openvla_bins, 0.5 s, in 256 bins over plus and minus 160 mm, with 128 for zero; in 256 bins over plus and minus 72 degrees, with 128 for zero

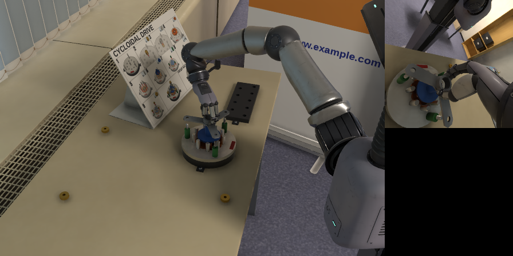R 53 -32 1302, 1 81 58, 40 53 -75, 30, tips 13 18 104, 20 60 105, 5 61 105, -8 36 47. Base. Camera 903, 0 -79 -61

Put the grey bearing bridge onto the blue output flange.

128 134 131 124 128 128 49 128 128 128 128 128 128 128 128 128 128 128 128 128 128 128
